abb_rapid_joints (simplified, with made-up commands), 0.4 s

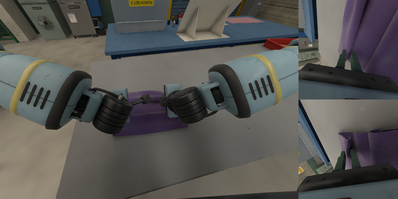R joints 148 27 -122 127 -137 69 21, 543 -92 35, 73 7 -67, -67 -7 -74, 17. L joints 148 20 -120 126 49 -80 31, 528 83 36, 74 6 -67, -67 -5 -74, 16. Torso joints 280. Base. Head -3 48. Camera 231 -4 379, 67 -3 -74, -5 -100 0
T_ROB_R: MoveAbsJ [148.1,26.7,-122.4,127.0,-137.2,69.1,20.5], v10, fine, tool0;
T_ROB_R: g_MoveTo 16.7;
T_ROB_L: MoveAbsJ [147.8,19.6,-120.4,126.2,48.8,-79.6,31.0], v10, fine, tool0;
T_ROB_L: g_MoveTo 15.6;
Set_torso [280.5];
Set_base [0.0,0.0,0.0];
Set_head [-3.0,48.1];

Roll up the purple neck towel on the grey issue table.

T_ROB_R: MoveAbsJ [150.4,29.0,-116.3,124.4,-118.7,67.6,7.8], v80, fine, tool0;
T_ROB_L: MoveAbsJ [151.6,22.1,-116.1,123.6,64.8,-74.6,21.6], v60, fine, tool0;
Set_base [0.0,-0.2,0.0];
